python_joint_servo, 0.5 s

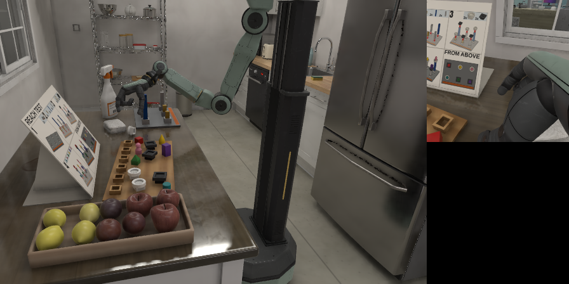R joints 19 13 109 42 -81 0, 645 7 1039, 14 58 -80, 99 0 17, 47, tips 20 11 149, 20 101 150, 8 52 89, -14 48 80. Torso joints 720. Base. Camera 609 1398 1462, -23 -89 -39, -97 23 4
arm.servo_j([0.329, 0.221, 1.900, 0.736, -1.412, -0.004])
arm.gripper.move(0.047)
arm.move_thumb(0.020, 0.011, 0.149)
arm.move_index(0.020, 0.101, 0.150)
arm.move_middle(0.008, 0.052, 0.089)
arm.move_ring(-0.014, 0.048, 0.080)
torso.move(0.720)
base.move(0.000, 0.000, 0.000)

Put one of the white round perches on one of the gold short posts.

arm.servo_j([0.353, 0.401, 1.635, 0.882, -1.638, -0.319])
arm.move_thumb(0.020, 0.010, 0.149)
arm.move_index(0.020, 0.102, 0.150)
